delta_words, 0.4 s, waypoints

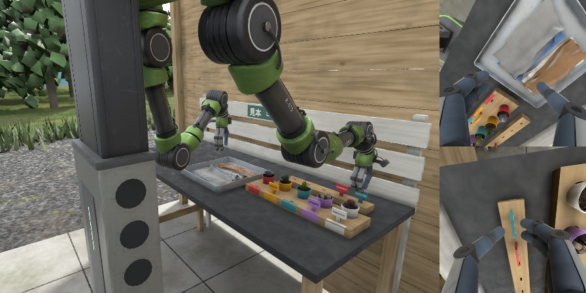R 544 426 1019, 0 100 0, -82 0 -57, 25, tips 0 -22 146, 12 21 147, -12 21 147. L 11 328 1310, 1 100 0, 32 0 95, 79, tips 0 49 145, 12 -47 147, -12 -48 147. Base. Camera 1320, 0 25 97, 100 1 0

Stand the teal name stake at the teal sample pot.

R down 24 tipaway 0 open 1t500501500i500500499m500500499 L right 1 open 1t500500500i500500500m500500500 B500500500
